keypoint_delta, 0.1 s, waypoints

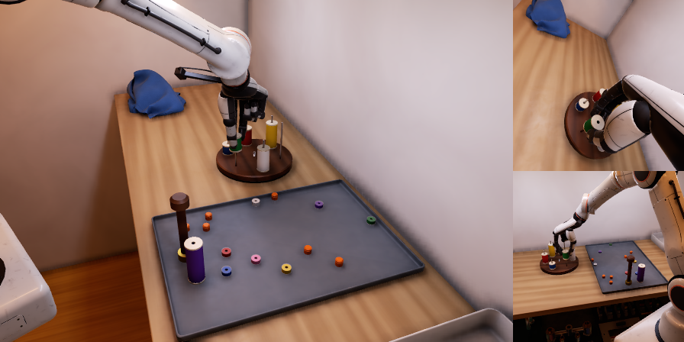R -52 490 956, 0 100 0, 17 0 98, 25, tips 21 43 177, 34 89 178, 9 89 178, -14 61 79, -31 60 72. Base. Camera 603, 0 53 85, 100 -1 0

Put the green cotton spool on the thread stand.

R500535500503501514499501487t501512497i499493498m500494498r500499500l501500500 B500500500
